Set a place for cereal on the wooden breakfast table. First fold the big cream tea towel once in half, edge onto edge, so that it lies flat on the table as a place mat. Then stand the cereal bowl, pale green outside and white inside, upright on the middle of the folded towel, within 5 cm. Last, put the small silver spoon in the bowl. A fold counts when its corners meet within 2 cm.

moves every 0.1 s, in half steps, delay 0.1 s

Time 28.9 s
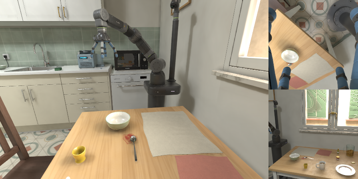C518 R445510480500600500599500511150t500414647i586500647m500586647r414500647e499473549

hold
Ri503500499r497500499
Ri511500495r489500495
Ri517500491r483500491
Ri519500489r481500489
Ri516500489r484500489
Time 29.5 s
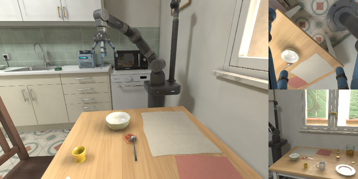C518 R445510480500600500599500511150t500414647i598500641m500586647r402500641e499473549

Ri512500491r488500491
Ri508500493r492500493
Ri505500496r495500496
Rt500501500
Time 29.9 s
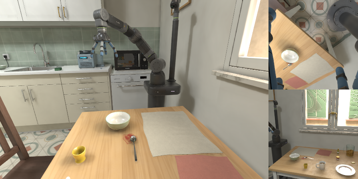C518 R445510480500600500599500511150t500414647i613500630m500586647r387500630e499473549

R509496493500496500500t500506500m500494500
R523492485500492500500t500511500m500489500
R536486475500486500500t500511500m500489500
R545482469500482500500t500509500m500490500
R552478464500480500500t500507500m500489500
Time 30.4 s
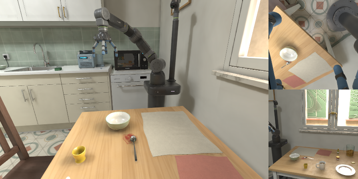C518 R448509478500600500599500514135t500425647i615500629m500575647r385500629e500472549

R555478462500480500500t500505500m500489500
R550480463500482500500t500505500m500490500
R543482468500484500500t500506500m500489500
R532488479500488500500t500507500m500489500
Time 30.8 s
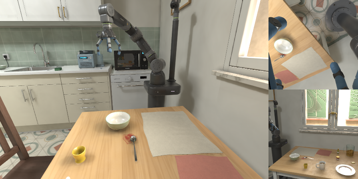C518 R458505471500600500596500527112t500434647i615500629m500561647r385500629e502470546

R518494489t500508500m500489500
Rt500508500m500489500
Rt500508500m500488500
Rt500507500m500488500
